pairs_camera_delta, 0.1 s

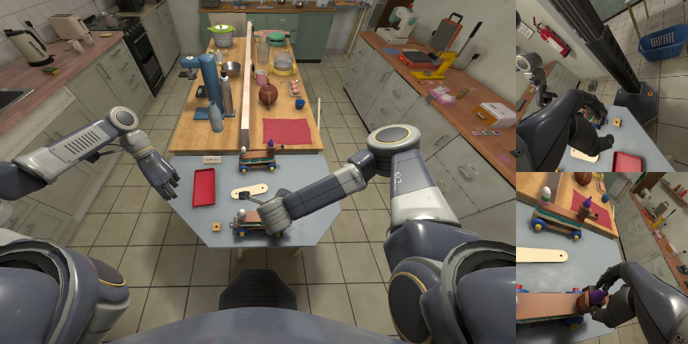R 77 134 635, 0 58 82, 47 -72 51, 35, tips 15 22 124, 23 72 126, 7 72 125, -10 40 66, -21 39 59. L -304 63 576, 0 58 81, -68 -60 43, 35, tips 15 -21 124, 24 -72 125, 6 -72 125, -10 -40 66, -22 -39 60. Base. Head 0 54. Camera 788, 0 -58 -82

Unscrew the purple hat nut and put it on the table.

R: position x=+0 y=+0 z=+1 rotation rx=-0.1 ry=+0.2 rz=+0.4 grip=-1 thumb thumb_x=+0 thumb_y=-1 thumb_z=+0 index index_x=+0 index_y=+0 index_z=+0 middle middle_x=+0 middle_y=+0 middle_z=+0 ring ring_x=+0 ring_y=+0 ring_z=+0 little little_x=+0 little_y=+0 little_z=+0 | L: position x=+1 y=+0 z=-1 rotation rx=+0.0 ry=-0.1 rz=+0.1 grip=+1 thumb thumb_x=+0 thumb_y=+0 thumb_z=-1 index index_x=+0 index_y=+0 index_z=+0 middle middle_x=+0 middle_y=+0 middle_z=+0 ring ring_x=+0 ring_y=+0 ring_z=+1 little little_x=+0 little_y=+0 little_z=-1 | base forward=+0 left=+0 turn_left=+0.0 | head pan=-0.1 tilt=-0.1
